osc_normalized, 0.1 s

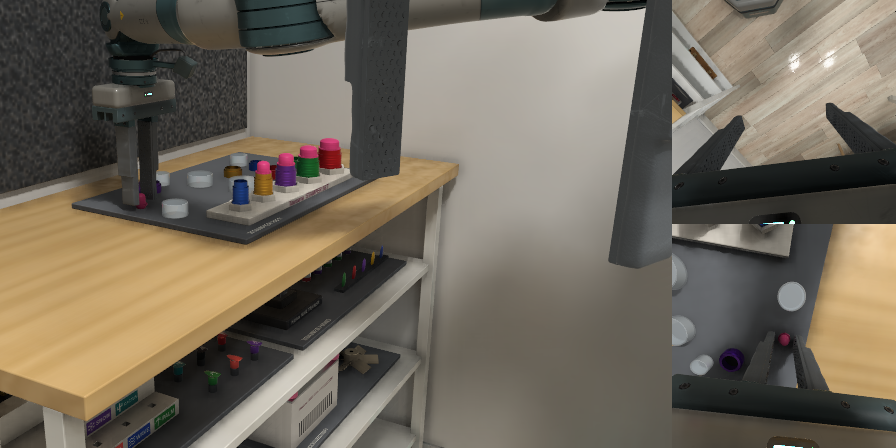R 498 -733 31, 0 0 -100, 90 43 0, 29. L 716 115 266, 0 0 -100, 0 100 0, 128. Base. Camera 951 310 341, -60 -74 -30, -79 62 3

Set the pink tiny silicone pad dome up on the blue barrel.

[0.000, 0.000, 0.000, 0.000, 0.000, 0.000, 1.00, 0.000, 0.000, 0.000, 0.000, 0.000, 0.000, -1.00, 0.000, 0.000, 0.000]
